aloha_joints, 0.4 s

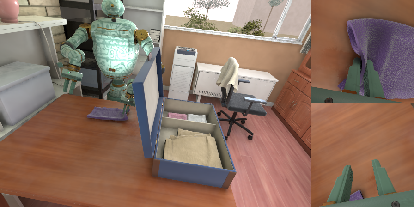R joints 79 5 -70 59 67 -97 -88, 677 -67 225, 52 -11 -85, -23 -97 -1, 34. L joints 46 39 -57 84 77 -76 -116, 529 231 23, 25 -21 -95, 10 -97 24, 8. Torso joints 360. Base. Camera 1462 524 709, -85 -8 -52, -14 99 9
[0.799, 0.688, -1.000, 1.468, 1.337, -1.318, -2.026, 0.07, 1.383, 0.093, -1.213, 1.026, 1.177, -1.699, -1.529, 0.31, 0.360, 0.000, 0.000, 0.000]

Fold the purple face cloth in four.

[0.875, 0.674, -1.041, 1.555, 1.335, -1.504, -1.839, 0.07, 1.383, 0.094, -1.213, 1.026, 1.177, -1.699, -1.530, 0.31, 0.360, 0.000, 0.000, 0.000]
